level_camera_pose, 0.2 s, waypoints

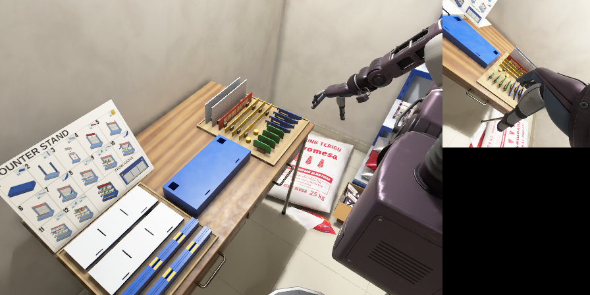R 354 607 756, 0 100 0, -79 0 61, 81, tips 13 -10 103, 18 89 104, 3 90 105, -11 90 102, -24 88 86. Base. Camera 873, 0 72 70, 100 0 0
R589652439500600500421500561081t500500500i500500500m500500500r500500500l500500500 B500500500

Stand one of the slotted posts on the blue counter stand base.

R589653439
